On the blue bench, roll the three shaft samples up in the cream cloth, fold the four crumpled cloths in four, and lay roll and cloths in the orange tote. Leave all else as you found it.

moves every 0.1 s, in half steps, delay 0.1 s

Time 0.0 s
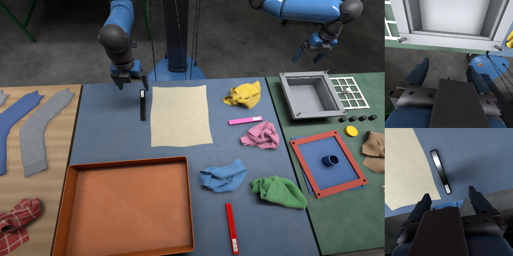C567 R450651356500600500400500501094e438612432 L643651400500600500400500501094e580609447

hold
L494498500500502500500
L483498500500506500500
L468496502500512500500
L456494503500516500500
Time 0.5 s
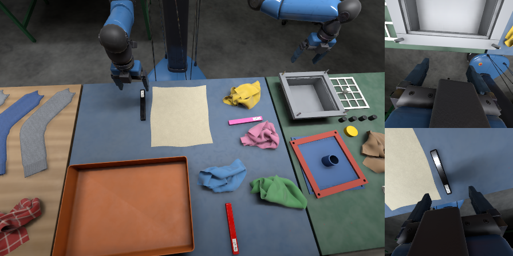C567 R450651356500600500400500501094e438612432 L640651401500600500400500505094e578610447

L438492501500522500500
L423494501500528500500
L438498501500524500500
L472500500
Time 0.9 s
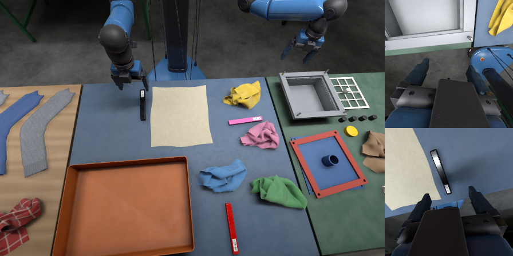C567 R450651356500600500400500501094e438612432 L625649401501600500403501524094e568616451

hold
hold
hold
hold
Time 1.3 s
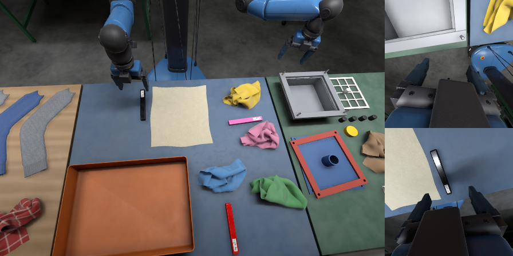C567 R450651356500600500400500501094e438612432 L625649401500600500403501525094e567616451

R497498503 B501500500
R497498510 B503501500
R497500514 B506502500
R498502516 B509502500
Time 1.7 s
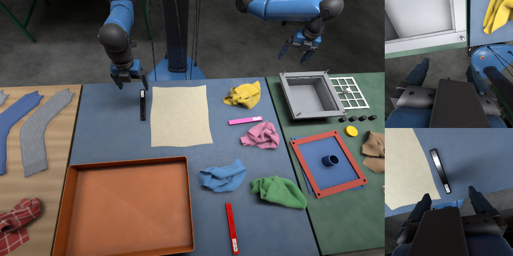C567 R450651356500600500400500502094e438612432 L625649400501600500403501524094e568616450

R496502521 B512502500
R493502525 B513503500
R493500525 B513503500
R495500526 B513503500
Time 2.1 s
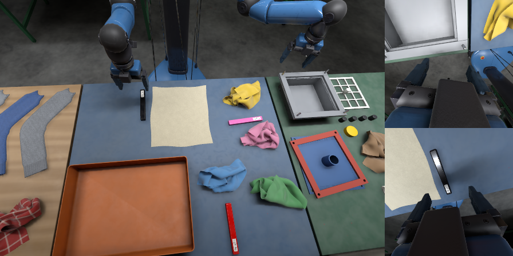C567 R450651356500600500400500502094e438615432 L626649395500600500403500524094e569616446

R495498526 B512503500
R496498523 B510503500
R498498516 B508502500
R497500510 B505501500
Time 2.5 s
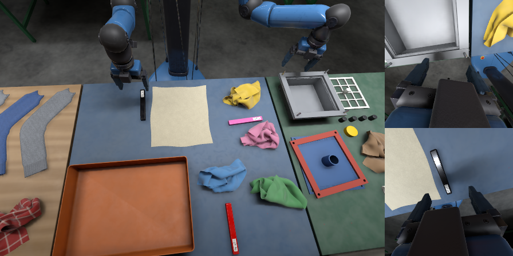C567 R450651356500600500400500502094e439617431 L627649390500600500403500524094e570616441

hold
hold
hold
hold
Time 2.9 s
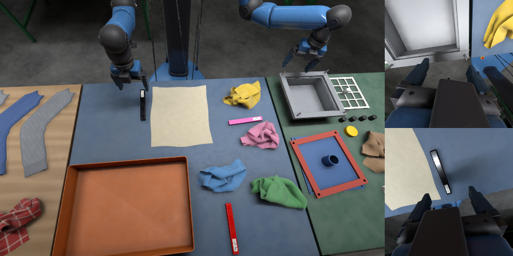C567 R450651356500600500400500502094e439617431 L627649389500600500403501524094e570616439

L500500500
hold
R500500500
hold
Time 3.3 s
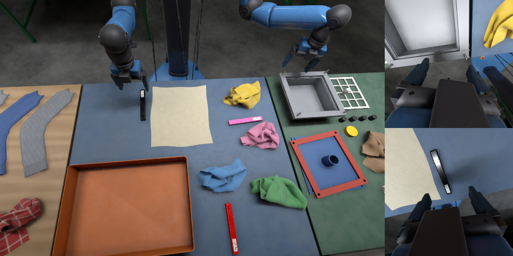C567 R450651356500600500400500501094e439617431 L627649389500600500403500524094e570616439

hold
R500500500 L490498502497504499500
R501504497500498500494 L478498500497508497500
R502508495 L463498500495512493500
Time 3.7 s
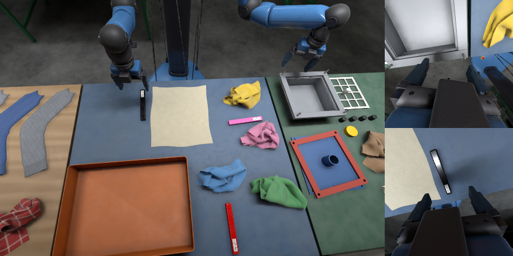C567 R450651356500600500400500501094e439617431 L626649389501600499404501526094e569617440

R502510495500498500487 L448498499492516490500
R502514495500496500500 L431498500489522489500
R503516492500494500493 L418498500487528490496
R505516491500494500500 L416500499489532489500
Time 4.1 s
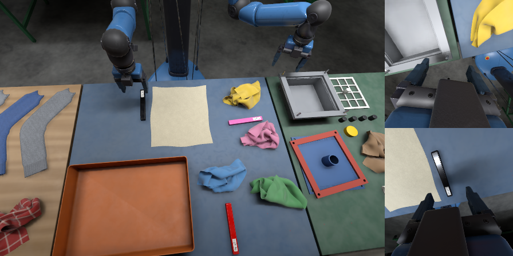C567 R451654354500600500400500499075e439617430 L613649389508599491409511540094e560621446

R505516491500494500493 L419502496493534492490
R504518490 L426506493498536494500
R505518491500496500493 L430508491501536497493
R507520491498494501500 L434508492503536501500
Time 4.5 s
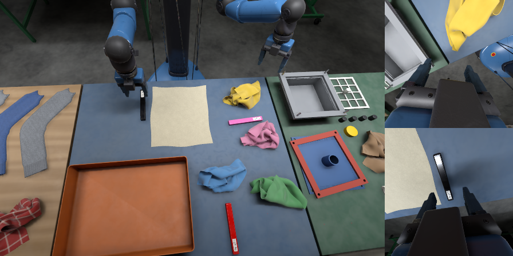C567 R452658352500600500400500495061e440617429 L596649388511598485423518561078e548624456

R505522491498494501493 L438510490504534500493
R505524491499494498500 L440510490504534500500
R505526491499496498495 L441510491506536500493
R503528492500496500500 L439510492506536500500
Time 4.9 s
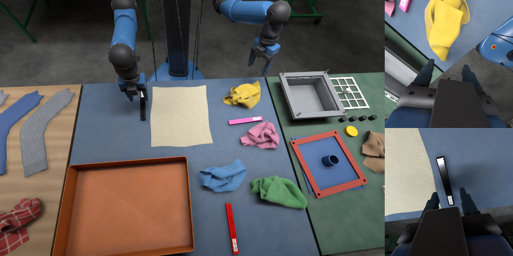C567 R453663350500600500400500490048e440616428 L582652386507599486442516580064e544624459

R502530495 L438510490505536502493
R501532497 L441510491505536502500
R500532500 L443510493506534500496
R500528500 L449508492504528500500
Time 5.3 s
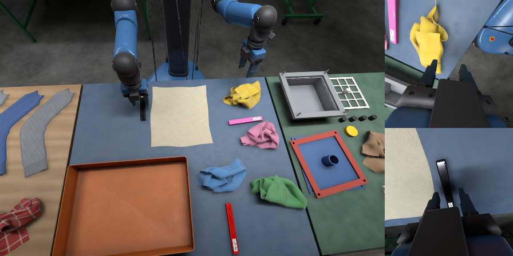C567 R454670349500600500401500489048e440616428 L569654384504599489466512593052e543625461

R500522500500500500497 L458506493503524501500
R500514500 L473504496503516501500
R500508500 L482502499503510501500
R501504502 L491500499
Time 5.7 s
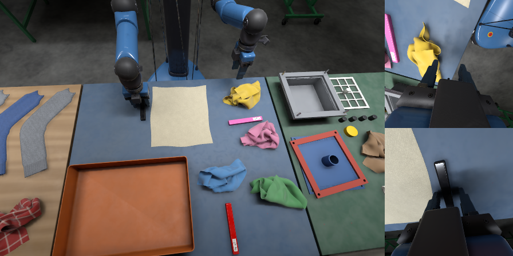C567 R453674349500600500401500489047e440616428 L561655383502600491481509598052e542625461

L497500499500502500497
L500500500500502500497
hold
hold
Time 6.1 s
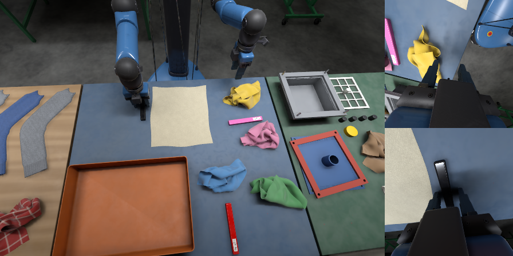C567 R454675349500600500401500489045e440616428 L560655383502600492483509598049e542625461

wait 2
R500500500500500500460
R500500500500500500460
R500498500500500500460
hold
R500500500500500500468
hold
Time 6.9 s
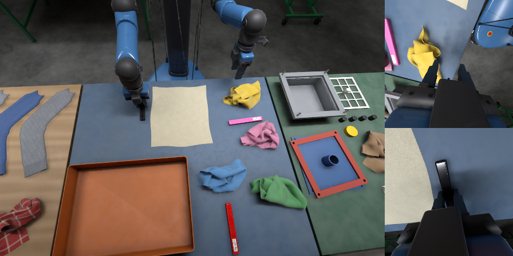C567 R454675349500600500401500489021e440616428 L560655383502600492483509598049e542625461

hold
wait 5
R500492500
R500482500
R500460500
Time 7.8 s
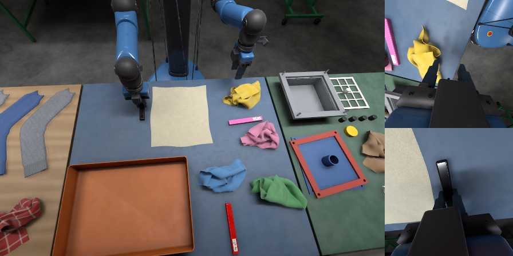C567 R454674349500600500401500489021e440616428 L560655383502600492483509598049e542625461

R500444500
R500452500
R500472500
R500488500
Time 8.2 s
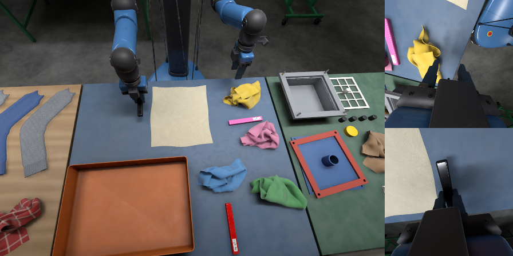C567 R454664349500600500401500489021e440616427 L560655383502600492483509598049e542625461

hold
R500500500
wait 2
R499500503
R500500504 B502500500
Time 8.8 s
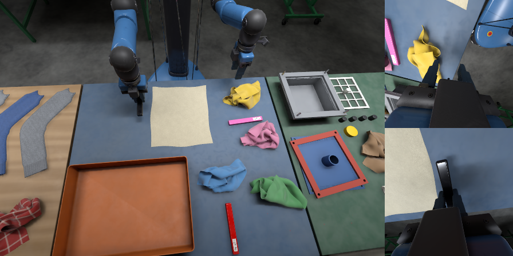C567 R454663349500600500401500489021e440616427 L560655383502600492483509598049e542625461

R499498507 B503501500
R499500507 B504501500
R497500510 B505501500
R498500512 B506501500
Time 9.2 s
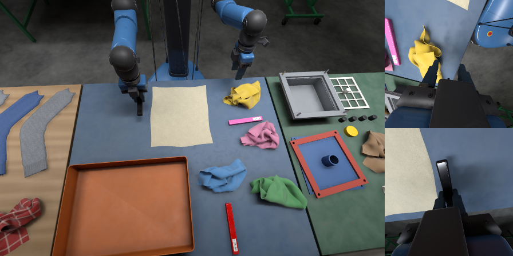C567 R453663350500600500401500489021e440616427 L560655382502600492483509598049e543625460

R497500514 B507502500
R496500517 B508502500
R495500519 B509502500
R495500519 B510503500
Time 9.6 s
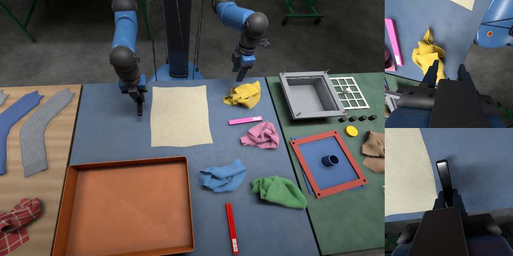C567 R453663350500600500401500489021e440618427 L561655378502600492483509598049e543625456

R496500521 B511503500
R496500523 B512503501
R495498526 B513503501
R493500526 B514503500
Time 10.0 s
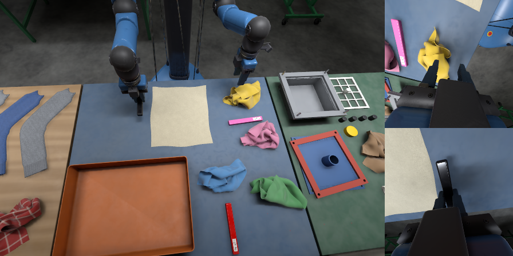C567 R454663349500600500401500489021e441619427 L562655374502600492483509598049e544625452

R493500526 B514503500
R492500529 B514503500
R493500531 B515504500
R494500533 B515504500
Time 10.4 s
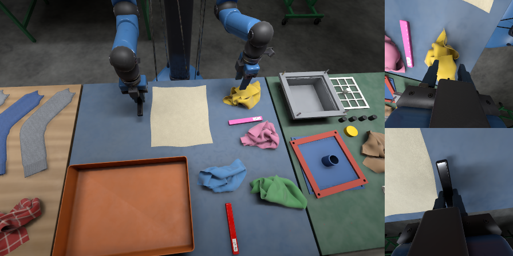C567 R454663349500600500401500489021e441622426 L564655367502600492483509598049e546625444

R493500531 B516504500
R493500531 B516503500
R492500533 B516504501
R492500533 B516504501
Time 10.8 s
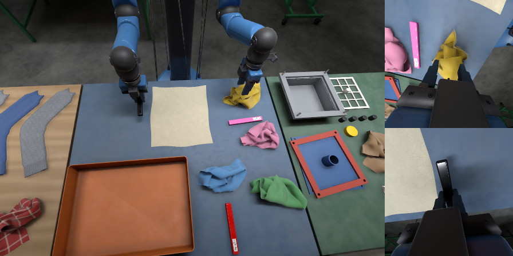C567 R454663349500600500401500489021e441623426 L565655361502600492483509598049e547625439

R494498533 B517504500
R494498533 B517504500
R493500531 B516504500
R491502532 B516504500
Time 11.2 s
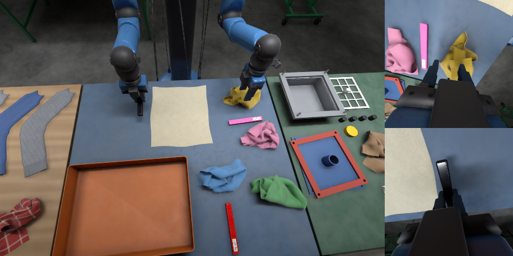C567 R454663349500600500401500489021e442624426 L567655354502600492483509598049e549625431

R491500532 B516503500
R493498531 B516503500
R493500531 B515504501
R494500528 B514504501
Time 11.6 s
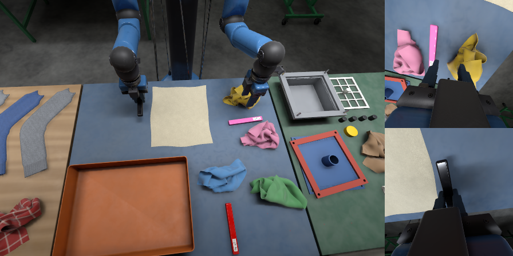C567 R454663349500600500401500489021e442625425 L568655346502600492483509598049e550625424

R496500527 B514503500
R494498528 B513503500
R493500526 B513503500
R494500524 B512503500
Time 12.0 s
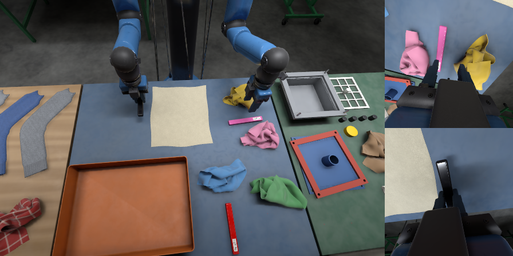C567 R454663349500600500401500488021e443625425 L570655340502600492483509598049e552625418

R496500521 B511502500
R495500519 B510502500
R495498519 B509502500
R496498517 B508502500
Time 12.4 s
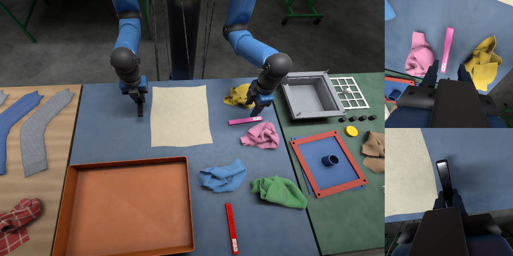C567 R454663349500600500401500488021e443624425 L571655335502600492483509598049e553625413

R498500516 B507502500
R497500514 B506502500
R497498510 B505501500
R499498507 B504501501
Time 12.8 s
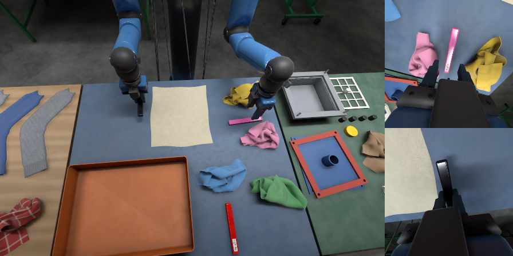C567 R454663349500600500401500488021e444624425 L572655332502600492483509598049e554625410

R499500507 B503501501
hold
hold
hold
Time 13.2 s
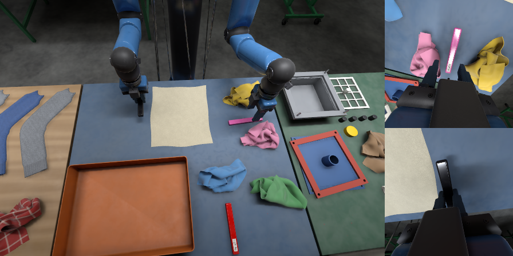C567 R454663349500600500401500488021e444624425 L572655331502600492483509598049e554625409

R504500499500504500500
R507500497500508500500 L500502500
R513500495500514500500 L498506501503500501500
R519500493500520500500 L498510501
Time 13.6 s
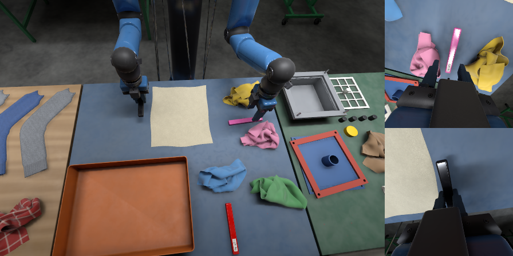C567 R455663348500600500400500493021e444624424 L572656331502600492483508598049e554625409

R523500488500526500500 L498510501503500501500
R529500486500532500500 L498512501503500501500
R531500486499534498500 L498512501503500501500
R531500486499534498500 L496514501504500500497
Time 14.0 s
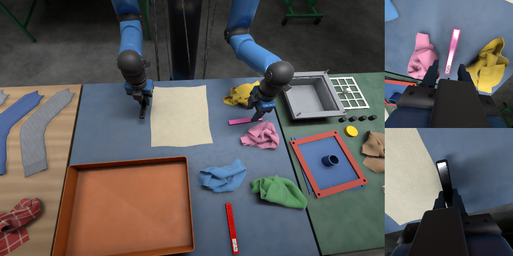C567 R461664346499600500401499514021e444624420 L572658331501600494483506598049e554625409

R531500486500536500500 L496514501
R532500487500536500500 L498512501503500501500
R532500487499534498500 L498512501503500501500
R531500486499534498500 L498514501503500501500
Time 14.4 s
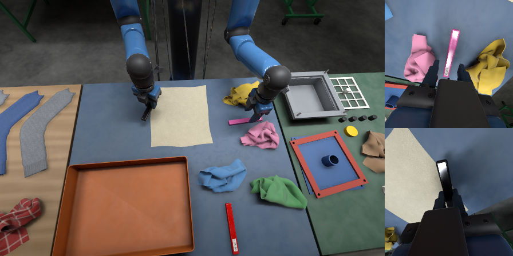C567 R468664343500600500408500540021e445625416 L571661332500600497483503598046e554625408

R531500486500534500500 L498514501503500501500
R531498486500534500500 L498512501
R531500486500534500500 L498512501502500499500
R531500486499534498500 L498514501
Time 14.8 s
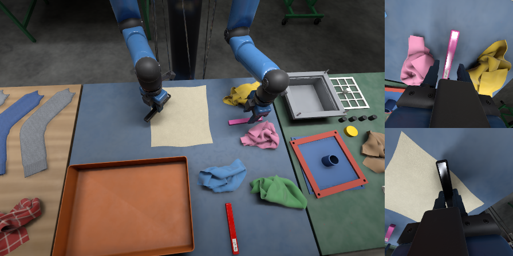C567 R474664340500600500420500560021e446625412 L571664332500600498483502598046e554625408

R531500486499534498500 L500514500
R531500486500534500500 L501514502503500501500
R532500487500536500500 L500512500
R532500487500536500500 L500512500
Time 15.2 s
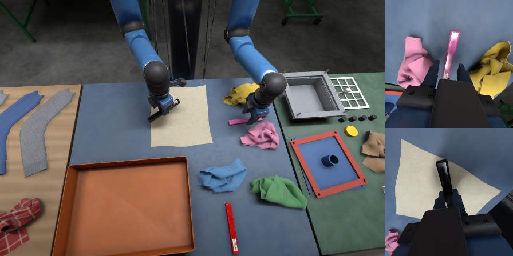C567 R481664336500600500438500579021e449624407 L571667332500600500483500598046e554625408

R531500486500534500500 L498512501
R531500486499534498500 L498514501
R531500486499534498500 L500514500
R531502486500534500500 L500514500
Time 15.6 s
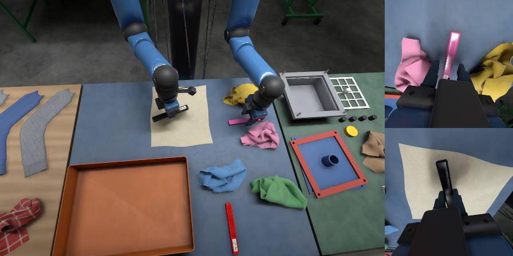C567 R488664333500600500465500594021e452623401 L570671332500600500483500598046e554625409

R531506486500534500500 L500512500
R529514486500532500500 L501512502
R520528492500524500500 L501512502
R511540496499514498500 L500510500
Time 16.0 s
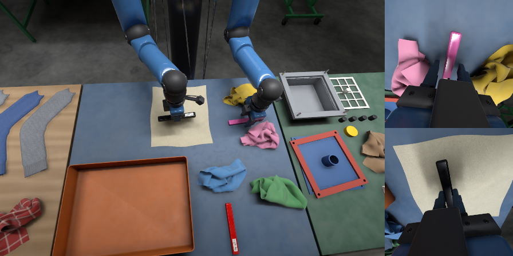C567 R494666330500600500486500599021e455623398 L571673332500600500483500598046e554625409

R506536498499506498500 L498506501
R502524499 L498502501
R500512500
hold
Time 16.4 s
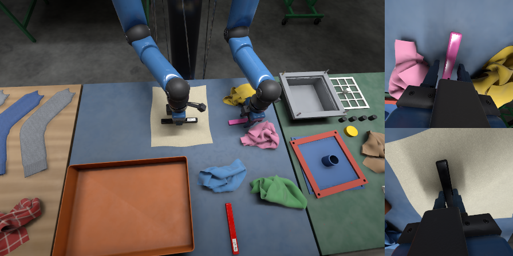C567 R496673329500600500493500600021e455623398 L570675332500600500483500598046e554625409

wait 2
R500498500500500500519 L500500500500500500460
L500500500500500500460
R500500500 L500500500500500500460
hold
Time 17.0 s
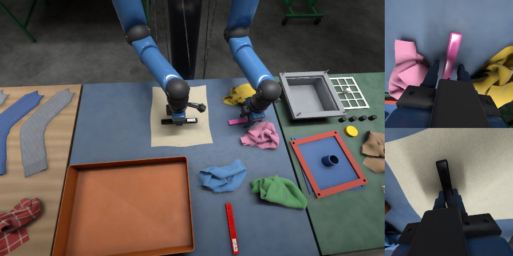C567 R496674329500600500493500600021e455623398 L570675332500600500483500598046e554625409

L500500500500500500460
L500498500500500500471
hold
hold
L500500500
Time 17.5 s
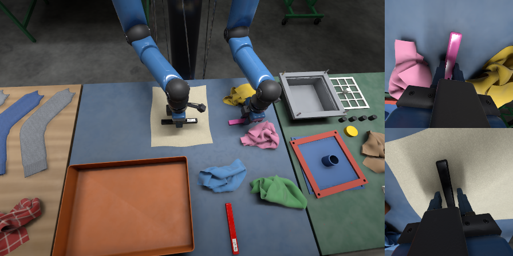C567 R496674329500600500493500600040e455623398 L571675332500600500483500598021e554625409

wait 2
R500490500 L500488500
R498478501 L500476500
R496466500 L500460500
R490458496 L494448500
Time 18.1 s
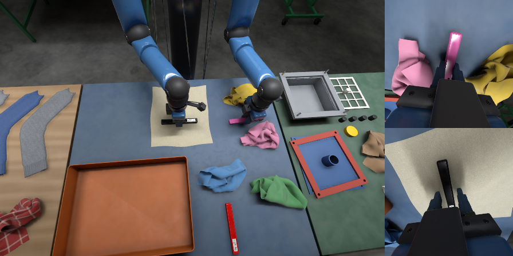C567 R496671330500600500493500600040e455623398 L571671332500600500483500598021e554625409

R465462488 L470446499500502500500
R440474479 L441454498500504500500
R425486474 L419470496500504500500
R422490471 L408486496500504500500
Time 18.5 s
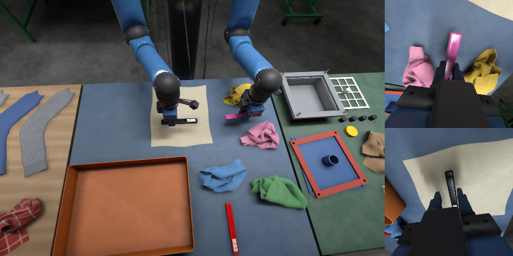C567 R486664326501600500493500600040e454623397 L562661331500600500484500599021e554624408

R422494473 L406496497501504502500
R424494472 L406498497501504502500
R424494472 L406500497501504502500
R422494473 L404504497501504502500
